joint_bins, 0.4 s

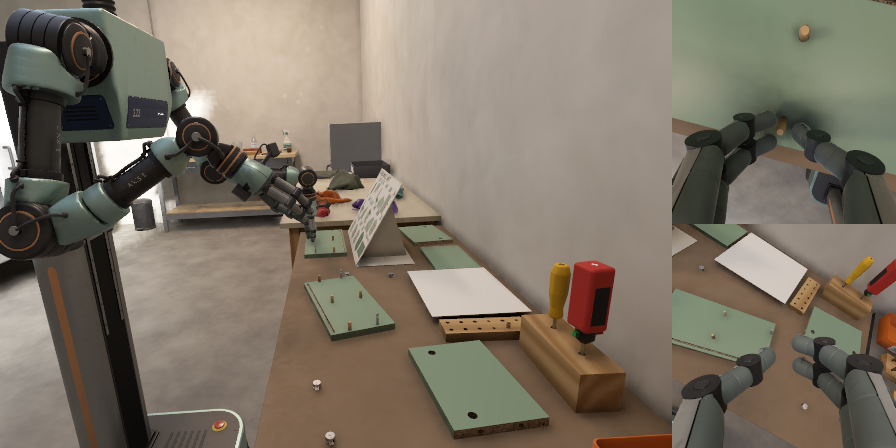R joints -13 15 136 15 -74 67, 483 -240 285, 73 12 -67, 44 -83 33, 14, tips 0 -16 145, 12 15 146, -12 15 147. L joints 14 23 69 16 -83 92, 484 444 38, 2 11 -99, 16 -98 -10, 12, tips 0 15 145, 12 -15 146, -12 -14 146. Torso joints 818. Base. Camera 522 -994 458, 4 97 -25, 100 -5 -4

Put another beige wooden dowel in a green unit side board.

128 128 128 128 128 128 29 128 128 128 128 128 128 128 128 128 126 134 145 134 114 131 26 128 128 128 128 128 128 128 128 128 128 128 128 128
